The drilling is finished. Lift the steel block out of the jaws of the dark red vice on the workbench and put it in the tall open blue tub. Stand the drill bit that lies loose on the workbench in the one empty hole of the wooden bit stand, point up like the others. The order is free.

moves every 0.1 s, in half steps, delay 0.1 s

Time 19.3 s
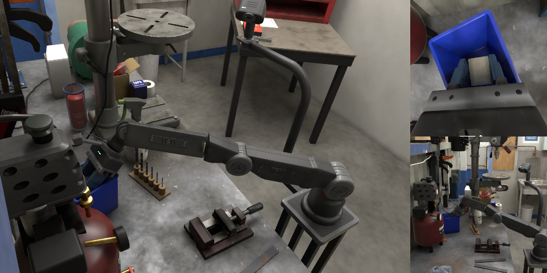C538 R436680418444572458440500580040

hold
hold
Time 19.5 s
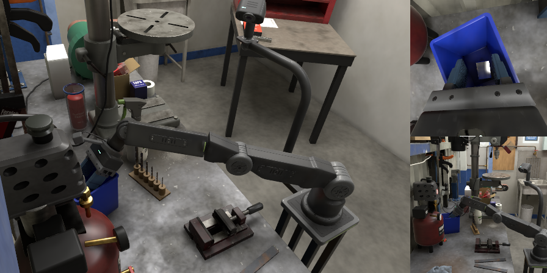C538 R436679418444572458440500580050

hold
hold
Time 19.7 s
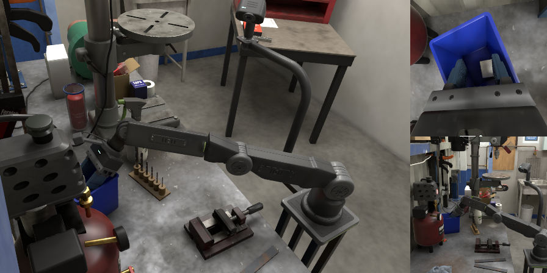C538 R436679418444572458440500580050

hold
R504482501
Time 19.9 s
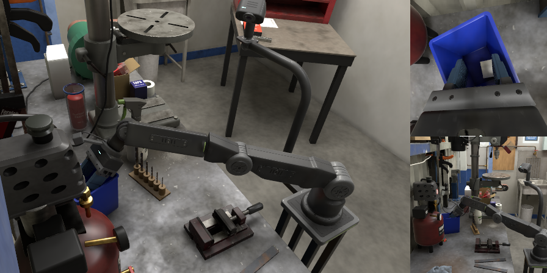C538 R436679418444572458440500580050

R508462500500500500520
R513440501
